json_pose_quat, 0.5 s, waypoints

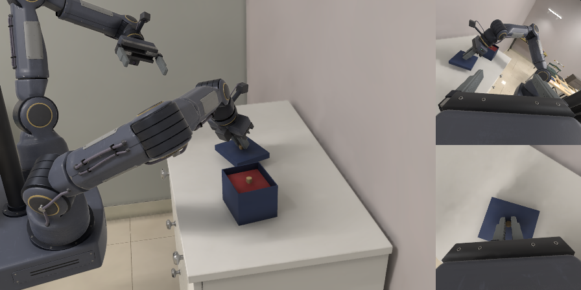R 572 -98 58, 46 26 -85, 49 -87 0, 12. L 380 132 239, -2 -97 -23, -91 -8 40, 110. Base. Camera 50 -1260 757, 32 82 -48, 92 -38 -4
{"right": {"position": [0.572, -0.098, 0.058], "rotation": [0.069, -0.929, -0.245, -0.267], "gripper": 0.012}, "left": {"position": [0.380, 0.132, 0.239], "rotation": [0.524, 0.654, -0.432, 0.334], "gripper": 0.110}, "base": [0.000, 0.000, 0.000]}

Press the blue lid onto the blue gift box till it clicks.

{"right": {"position": [0.528, -0.187, 0.141], "rotation": [0.058, -0.939, -0.206, -0.271], "gripper": 0.000}}
